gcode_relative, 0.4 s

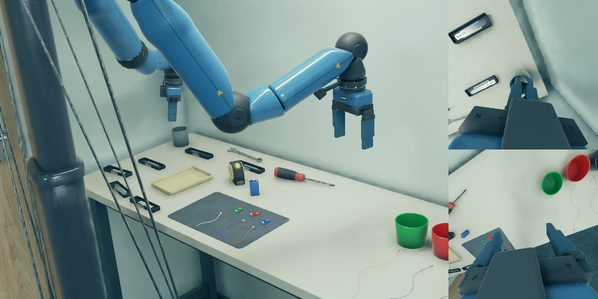R 541 -309 1061, 0 0 -100, 0 -100 0, 94. L 442 582 909, -15 6 -99, 36 93 0, 12. Base. Camera -414 -1485 1654, 42 83 -37, 87 -48 -9

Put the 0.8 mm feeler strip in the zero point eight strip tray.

T2 G91 G1 X-2.1 Y-0.8 Z78.1 A-0.6 B2.8 C-5.7 S7.0
